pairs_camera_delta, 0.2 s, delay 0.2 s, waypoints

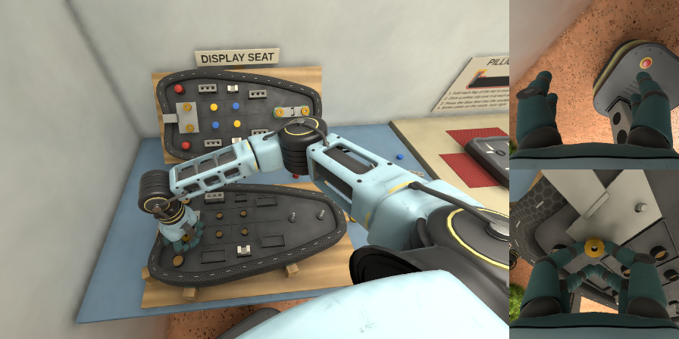R -179 194 573, 7 68 73, 59 -62 52, 20, tips 18 -17 130, 19 19 130, -19 5 126, -19 -6 126. L -285 789 600, 0 64 77, 54 -64 54, 112, tips 19 66 131, 19 -66 131, -19 -66 131, -19 66 131. Base. Head -29 50. Camera 1452, 0 -64 -77

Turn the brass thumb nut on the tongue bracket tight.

R: position x=-14 y=+5 z=-5 rotation rx=-0.1 ry=+35.0 rz=+41.4 grip=-14 thumb thumb_x=+0 thumb_y=+7 thumb_z=-2 index index_x=+0 index_y=-12 index_z=-4 middle middle_x=+0 middle_y=-3 middle_z=+0 ring ring_x=+0 ring_y=+3 ring_z=+0 | L: position x=+0 y=+0 z=+0 rotation rx=+0.0 ry=+0.5 rz=+0.7 | base forward=+0 left=+0 turn_left=+0.0 | head pan=+0.2 tilt=+0.0
